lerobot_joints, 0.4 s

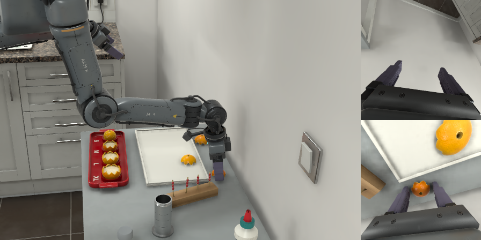R joints 7 1 3 76 11 -75 13, 488 -294 14, 12 -6 -99, 44 90 0, 60. L joints -37 9 8 138 3 -55 -7, 376 341 248, 73 18 -66, 2 96 28, 94. Torso joints 667. Base. Camera -244 -1402 854, 42 79 -45, 89 -46 3
{"right_j1.pos": 6.6, "right_j2.pos": 0.6, "right_j3.pos": 2.5, "right_j4.pos": 76.3, "right_j5.pos": 10.8, "right_j6.pos": -75.3, "right_j7.pos": 12.9, "right_grip.pos": 64, "left_j1.pos": -36.8, "left_j2.pos": 8.5, "left_j3.pos": 8.0, "left_j4.pos": 137.9, "left_j5.pos": 2.6, "left_j6.pos": -55.0, "left_j7.pos": -7.2, "left_grip.pos": 100, "t1.pos": 666.9, "forward.pos": 0.0, "left.pos": 0.0, "turn_left.pos": 0.0}

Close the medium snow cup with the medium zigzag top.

{"right_j1.pos": 6.6, "right_j2.pos": 0.6, "right_j3.pos": 2.5, "right_j4.pos": 76.3, "right_j5.pos": 10.8, "right_j6.pos": -75.3, "right_j7.pos": 12.9, "right_grip.pos": 49, "left_j1.pos": -36.8, "left_j2.pos": 8.5, "left_j3.pos": 8.0, "left_j4.pos": 137.9, "left_j5.pos": 2.5, "left_j6.pos": -55.0, "left_j7.pos": -7.2, "left_grip.pos": 100, "t1.pos": 666.9, "forward.pos": -0.1, "left.pos": -0.1, "turn_left.pos": 0.0}
